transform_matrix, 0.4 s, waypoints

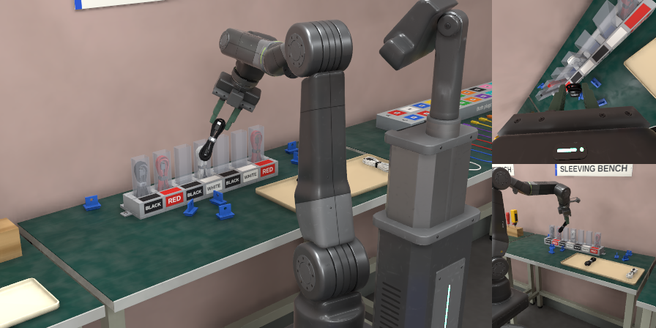R 569 -117 219, 47 19 -86, -56 -69 -45, 31. Base. Camera -789 907 739, 73 -59 -35, -63 -77 -1
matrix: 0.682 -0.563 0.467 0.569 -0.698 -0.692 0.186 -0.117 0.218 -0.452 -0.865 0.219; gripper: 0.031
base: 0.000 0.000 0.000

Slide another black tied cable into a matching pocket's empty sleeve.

matrix: 0.897 -0.162 0.411 0.631 -0.206 -0.976 0.064 -0.070 0.391 -0.143 -0.909 0.259; gripper: 0.023
